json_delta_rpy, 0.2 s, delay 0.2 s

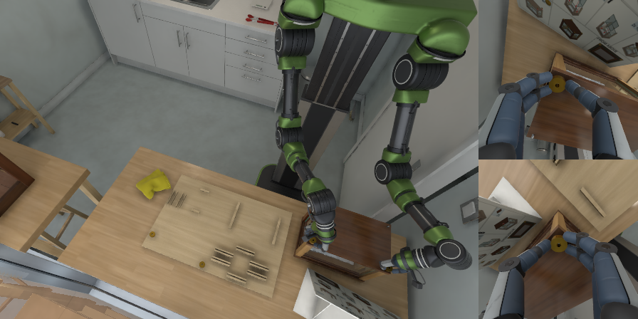R 605 98 1070, 0 0 -100, -68 -74 0, 18, tips 0 -19 145, 12 16 146, -12 17 146. L 602 388 1070, 0 1 -100, 29 -96 -1, 18, tips 0 19 145, 12 -17 146, -12 -16 146. Base. Camera 983 -137 2038, -53 -14 -83, -34 94 6

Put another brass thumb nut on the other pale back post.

{"right": {"position": {"x": -0.5, "y": -0.3, "z": -1.0}, "rotation": {"roll": -0.5, "pitch": -0.1, "yaw": 21.9}, "grip": 0.21, "thumb": {"thumb_x": 0.0, "thumb_y": -1.0, "thumb_z": 0.1}, "index": {"index_x": 0.0, "index_y": 1.8, "index_z": 0.1}, "middle": {"middle_x": 0.0, "middle_y": 1.5, "middle_z": 0.0}}, "left": {"position": {"x": 0.4, "y": 1.0, "z": 0.1}, "rotation": {"roll": -0.1, "pitch": -0.1, "yaw": 21.5}, "grip": 0.21, "thumb": {"thumb_x": 0.0, "thumb_y": 1.1, "thumb_z": 0.1}, "index": {"index_x": 0.0, "index_y": -0.2, "index_z": 0.0}, "middle": {"middle_x": 0.0, "middle_y": -1.2, "middle_z": 0.1}}}
